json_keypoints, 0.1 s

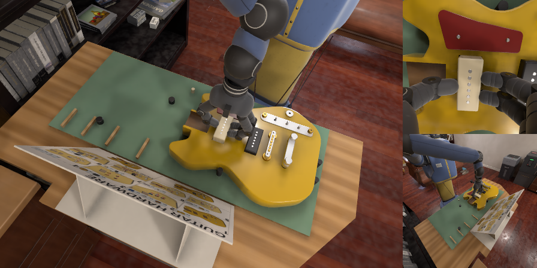R 738 98 63, 0 -1 -100, -24 97 -1, 30, tips 0 -28 158, 15 24 159, -15 24 159. Base. Camera 1154 244 716, -47 -24 -85, -56 82 8
{"arm": {"points": [739.0, 98.6, 182.9, 744.4, 73.5, 63.1, 732.6, 121.8, 62.7], "thumb": [0.0, -27.9, 158.2], "index": [15.2, 24.4, 159.4], "middle": [-15.2, 24.3, 159.4]}, "base": [0.0, 0.0, 0.000]}

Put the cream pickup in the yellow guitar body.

{"arm": {"points": [738.4, 98.8, 177.7, 742.0, 80.8, 57.8, 733.7, 114.9, 57.6], "thumb": [0.0, -20.4, 155.0], "index": [15.2, 17.2, 156.6], "middle": [-15.2, 17.2, 156.6]}}
